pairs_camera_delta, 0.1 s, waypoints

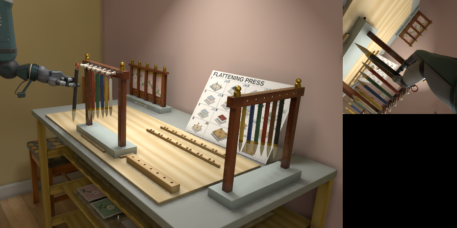R -366 -111 1213, 92 27 -29, 34 -14 93, 2, tips 16 35 123, 16 58 125, 7 45 63. Base. Camera 462, 5 -96 -28

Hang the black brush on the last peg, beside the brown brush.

position x=+9 y=-3 z=+5 rotation rx=+0.4 ry=-0.8 rz=-0.5 grip=-2 thumb thumb_x=+1 thumb_y=+10 thumb_z=-3 index index_x=+1 index_y=-11 index_z=-4 middle middle_x=+0 middle_y=+0 middle_z=+0 | base forward=+0 left=+0 turn_left=+0.1
